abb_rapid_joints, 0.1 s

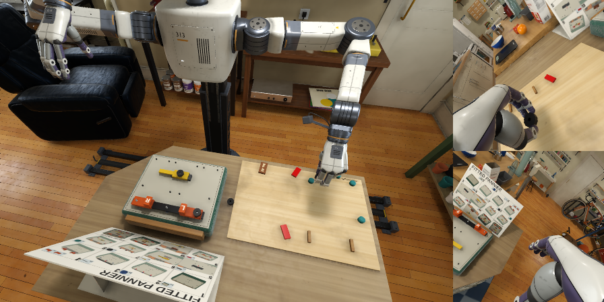R joints 113 69 -67 128 -88 101 -122, 408 -268 450, 0 0 -100, 100 0 0, 96, tips 15 -12 123, 21 106 124, 4 106 125, -13 107 122, -28 104 102. L joints 72 99 -90 109 78 -37 15, 446 512 148, 0 0 -100, -100 1 0, 20, tips 15 -31 123, 23 -65 125, 6 -66 125, -10 -43 56, -22 -42 51. Torso joints 786. Base. Camera 889 283 772, -61 -13 -78, -21 98 -1
T_ROB_R: MoveAbsJ [113.4,69.2,-67.5,128.1,-87.8,100.7,-121.9], vmax, fine, tool0;
T_ROB_R: g_MoveTo 96.0;
T_ROB_R: Set_thumb [15.0,-12.0,123.1];
T_ROB_R: Set_index [21.1,105.7,124.2];
T_ROB_R: Set_middle [4.0,106.3,125.3];
T_ROB_R: Set_ring [-12.5,106.7,121.6];
T_ROB_R: Set_little [-28.1,104.4,102.2];
T_ROB_L: MoveAbsJ [72.4,99.1,-89.6,108.7,77.7,-36.8,15.0], vmax, fine, tool0;
T_ROB_L: g_MoveTo 19.7;
T_ROB_L: Set_thumb [15.3,-31.1,123.5];
T_ROB_L: Set_index [23.4,-65.4,125.3];
T_ROB_L: Set_middle [5.6,-66.2,124.6];
T_ROB_L: Set_ring [-9.8,-42.9,55.8];
T_ROB_L: Set_little [-21.9,-41.6,50.6];
Set_torso [785.6];
Set_base [0.0,0.0,0.0];

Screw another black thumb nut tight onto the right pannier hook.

T_ROB_R: MoveAbsJ [113.8,67.5,-67.6,128.1,-87.8,101.4,-120.3], vmax, fine, tool0;
T_ROB_L: MoveAbsJ [72.1,99.0,-90.1,107.3,79.6,-35.8,12.9], vmax, fine, tool0;
T_ROB_L: g_MoveTo 5.1;
T_ROB_L: Set_thumb [16.3,-42.1,120.0];
T_ROB_L: Set_index [22.5,-59.3,123.8];
T_ROB_L: Set_middle [5.6,-60.9,122.9];
T_ROB_L: Set_ring [-9.9,-43.1,55.8];
T_ROB_L: Set_little [-21.2,-40.7,51.2];
Set_base [0.0,-31.2,0.0];
